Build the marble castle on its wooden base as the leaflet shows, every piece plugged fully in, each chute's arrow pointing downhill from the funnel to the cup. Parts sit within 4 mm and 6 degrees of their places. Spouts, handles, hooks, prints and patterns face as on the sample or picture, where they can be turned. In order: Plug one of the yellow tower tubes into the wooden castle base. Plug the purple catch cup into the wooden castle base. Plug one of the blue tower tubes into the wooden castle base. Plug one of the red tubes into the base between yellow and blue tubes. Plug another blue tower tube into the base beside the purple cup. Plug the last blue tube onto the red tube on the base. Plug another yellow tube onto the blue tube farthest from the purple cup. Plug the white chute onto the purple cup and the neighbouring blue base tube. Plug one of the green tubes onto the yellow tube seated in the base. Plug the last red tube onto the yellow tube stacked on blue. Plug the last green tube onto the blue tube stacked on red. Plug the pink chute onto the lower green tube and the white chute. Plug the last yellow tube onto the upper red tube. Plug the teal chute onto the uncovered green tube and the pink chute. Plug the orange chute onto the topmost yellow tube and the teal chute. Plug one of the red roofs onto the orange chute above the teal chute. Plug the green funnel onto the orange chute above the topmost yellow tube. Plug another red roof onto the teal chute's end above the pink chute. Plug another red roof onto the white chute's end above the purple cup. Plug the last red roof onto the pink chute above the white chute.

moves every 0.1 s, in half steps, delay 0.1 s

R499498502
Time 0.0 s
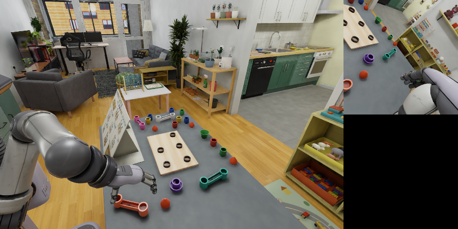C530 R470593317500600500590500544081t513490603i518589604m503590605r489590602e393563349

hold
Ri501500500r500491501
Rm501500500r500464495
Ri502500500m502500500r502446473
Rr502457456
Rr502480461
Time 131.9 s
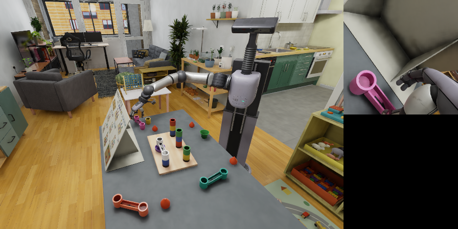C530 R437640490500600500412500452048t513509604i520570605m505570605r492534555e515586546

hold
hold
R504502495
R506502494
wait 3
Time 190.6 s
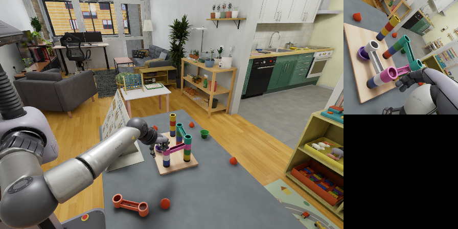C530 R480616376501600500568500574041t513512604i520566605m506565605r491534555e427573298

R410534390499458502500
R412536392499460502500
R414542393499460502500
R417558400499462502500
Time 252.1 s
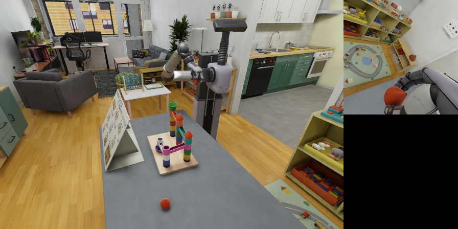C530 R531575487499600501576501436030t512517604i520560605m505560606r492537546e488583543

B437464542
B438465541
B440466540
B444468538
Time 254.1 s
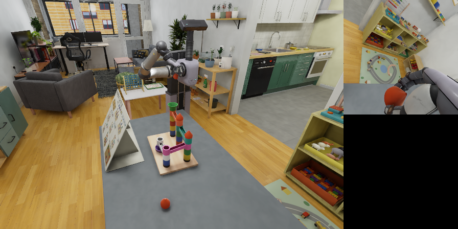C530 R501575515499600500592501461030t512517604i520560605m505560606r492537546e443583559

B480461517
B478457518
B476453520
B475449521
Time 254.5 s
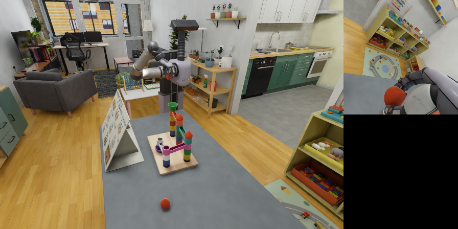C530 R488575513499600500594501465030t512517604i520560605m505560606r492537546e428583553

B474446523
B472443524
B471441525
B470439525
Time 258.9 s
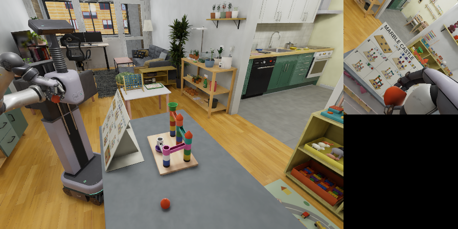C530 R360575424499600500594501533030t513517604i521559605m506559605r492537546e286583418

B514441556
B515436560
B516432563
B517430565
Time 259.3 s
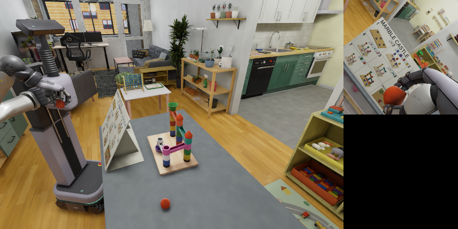C530 R375575410499600500588501548030t514516604i521559605m506559605r492537546e302583392

B518428567
B518428567
B518428566
B517430565
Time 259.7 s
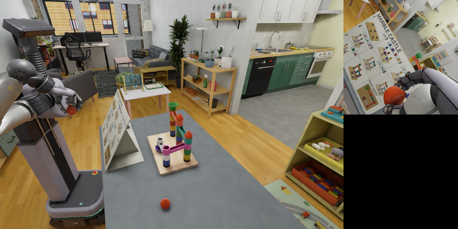C530 R395575396500600500577501564030t514516604i521559605m506559605r492537546e327583365

B516433563
Rt501526492m499488496 B515437559
B513442554
B512447549
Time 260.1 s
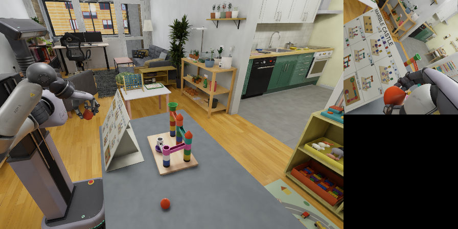C530 R416575387500600500564501577030t514517604i521559605m505559605r492537546e355583344

B510454543
B508461536
B506468529
B505476522
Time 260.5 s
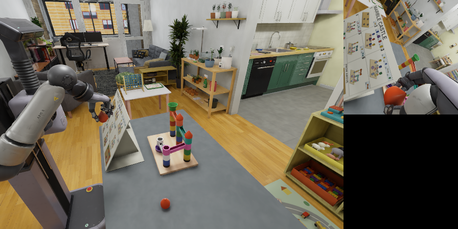C530 R431575383499600500555501584030t513517604i521559605m505559605r492537546e377583332

B503485514
hold
hold
hold
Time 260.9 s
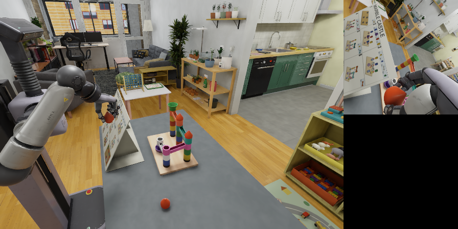C530 R436575382499600500552501585030t513517604i521559605m505559605r492537546e385583329

hold
hold
R519524500500494500500
R537548504503486499500
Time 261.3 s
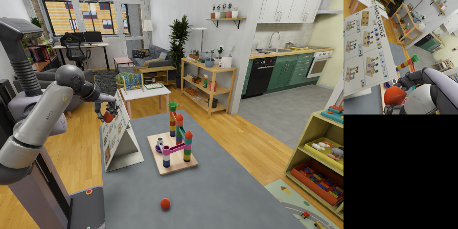C530 R435575382500600500552501585030t513517604i521559605m505559605r492537546e385583329

R561578506503478497500
R578596505505472497500
R589606513503470497500
R595604526503470499500
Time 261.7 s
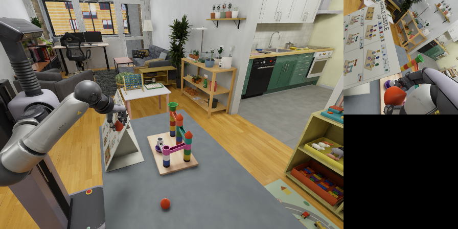C530 R445587383500600502541498591030t513517604i521559605m505559605r492537546e384584328

R597596545500472500500
R599584563498474499500
R598572579496476501500
R597564589494478500500e602512581
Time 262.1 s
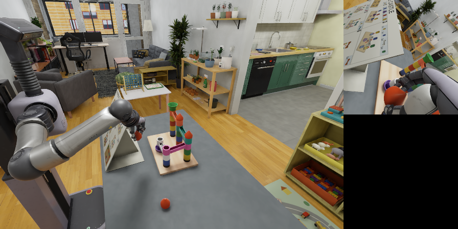C530 R461603390500600502526498597030t513517604i521559605m505559605r492537546e394585334

R597558596492480499500e606512599
R593556599492480499500e600516610
R588554603494480500500
R572552605496482501500
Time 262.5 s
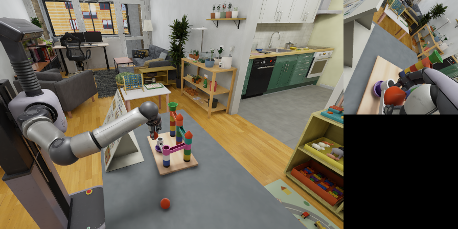C530 R478614407499600497512503599030t513517604i521559605m505559605r492537546e414587354

R535548592501486498500
R496540568505492497500
R478526539
hold
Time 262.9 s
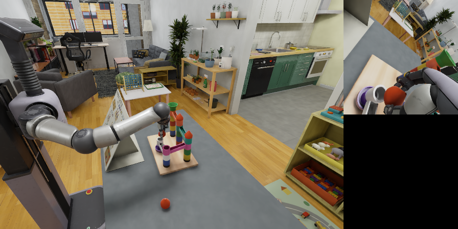C530 R481622420499600499506502600030t513517604i521559605m505559605r492537546e419589363

hold
hold
hold
hold
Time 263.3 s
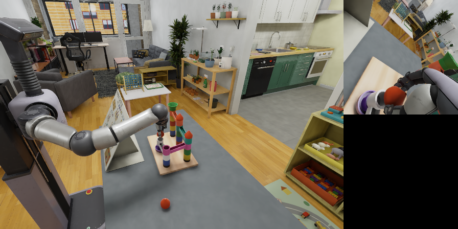C530 R481622421500600499506501600030t513517604i521559605m505559605r492537546e419590362

hold
hold
R495496503
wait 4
R495506503503500499500
R493516502
R493526502
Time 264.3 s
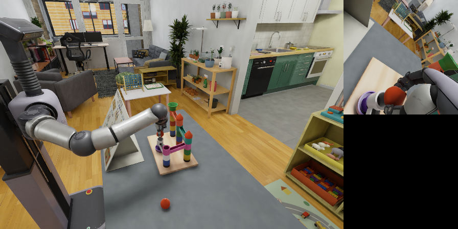C530 R480622421500600500506500600030t513517604i521559605m505559605r492537546e418590361

R496528501
R497526503
R497524501
R497522501
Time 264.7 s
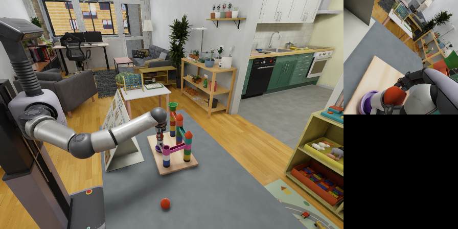C530 R480626421500600500506500600030t513517604i521559605m505559605r492537546e418591360

R497522501
R499526502
R499528502
hold
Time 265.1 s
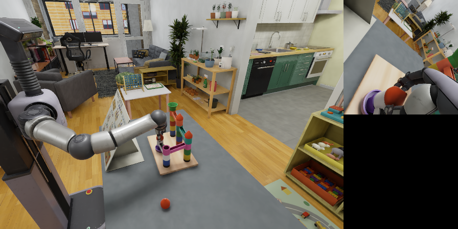C530 R480629421500600501506499600030t513517604i521559605m505559605r492537546e418592360

hold
hold
R498510499t501520495i498490497m500491497
R498504499t500507499i499496499m500497499
R500502500t500499500i500501500m500501500
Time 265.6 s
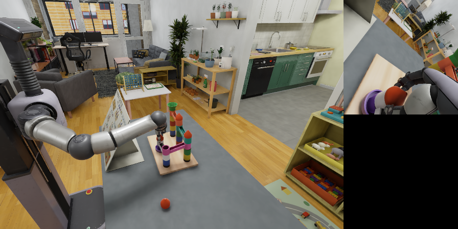C530 R480630421501600501506499600030t513517604i520559605m505559605r492537546e418592360

R500500500t500498500i500502500m500502500
R500496500t500497500i500503500m500503500
R498486499t500496500i500504500m500504500
R498462499t500490500i500511500m500511500r500499504e501496503
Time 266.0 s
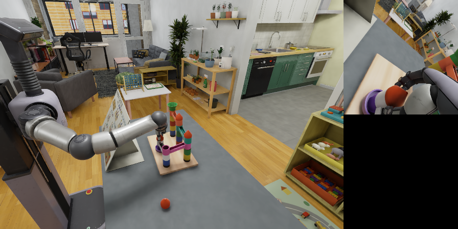C530 R480630421500600500506500600036t513514604i520562605m505562605r492537546e418592360

R502440494500504500500t500492500
R515426469500512500500t500495500i500506500r500499504
R529428438500522500500r500499504
R544446407498530499500r500499504
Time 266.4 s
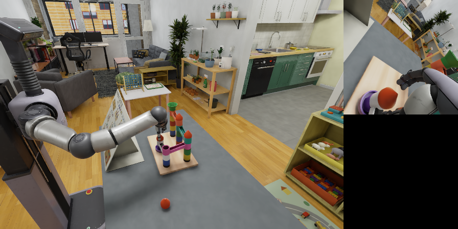C530 R481623420500600500508500600054t513506604i520572605m505572605r492535550e418590361

R552468391500536500500r500499504
R553488381498538499500
R550500377500540500500
R538504374498542499500e489500477
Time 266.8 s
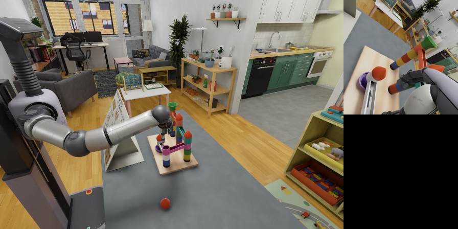C530 R490616401500600500529500596055t513505604i520573605m505573605r492534555e416586357

R527506370500542500500e480504470
R511504367498544499500e472508457
R498506367500542500500e463504452
R483506368498542499500
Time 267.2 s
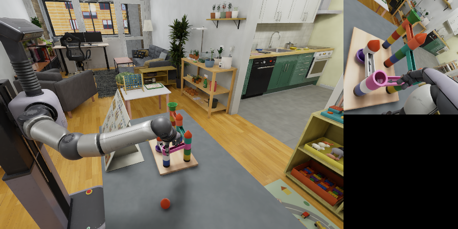C530 R495617383500600500548500588055t513505604i520573605m505573605r492534555e414587354

R474510371500540500500
R466524377498540499500
R465544385500536500500
R469570403500530500500
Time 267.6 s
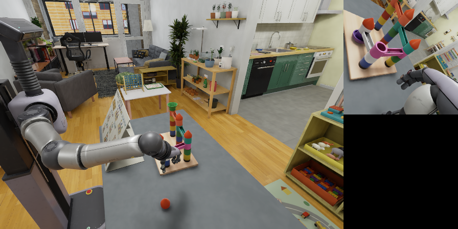C530 R492619361500600500567500574055t513505604i520573605m505573605r492534555e406587344

R475590424500524500500
R484596454
R489586475498510499500
R495558490
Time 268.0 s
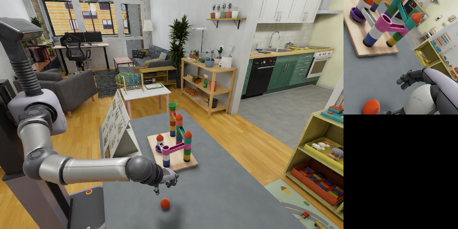C530 R488634346500600500578500563055t513505604i520573605m505573605r492534555e398590337

hold
R497508501500500500500
hold
hold
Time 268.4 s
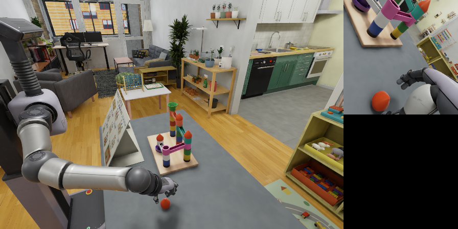C530 R488640345500600500579500561055t513505604i520573605m505573605r492534555e398590337

hold
R501514503t500505500i500494500m500495500
R503530505
R503546505t500505500m500495500
R501552504t500505500i500495500m500495500
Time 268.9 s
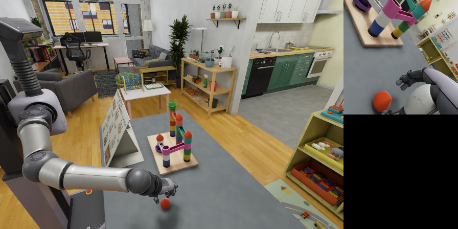C530 R488643346500600500579500562046t513509604i520567605m505569605r492534555e399591337

R499548502t500504500i500495500m500495500
R499536502t500504500i500495500m500495500
R499522502t500504500i500495500m500495500
Rt500504500i500495500m500495500
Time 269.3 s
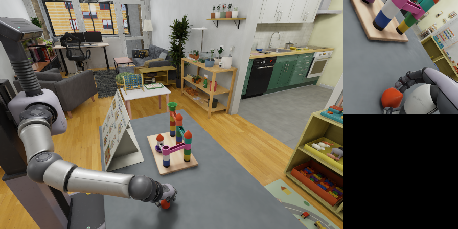C530 R489650346500600500579500562037t513513604i520563605m505564605r492534555e400593338

Rt500499500i500495500m500495500
Rt500505499i499498499m500498499
Rt501516497i499495499m500495498r500500498
Rt502526493i498491497m500491496
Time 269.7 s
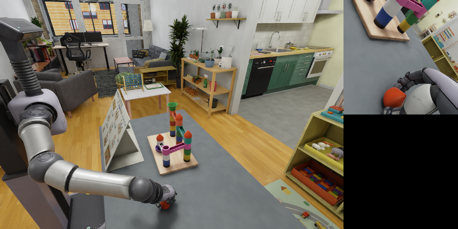C530 R489651346500600500579500562034t513513605i520559605m505560605r492534555e400593338

Rt502526493i499489497m500489496r500500498
Rt502526493i498487497m500488496r500500498
R499500502r500500498
Ri498487497r500500498
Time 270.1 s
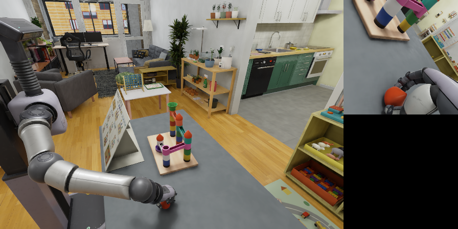C530 R489651346500600500579500562031t512517604i520559605m505560605r492534552e400593338

Rr500500498
hold
Rr500500498
hold
Rr500501498
R501486504
R499464508
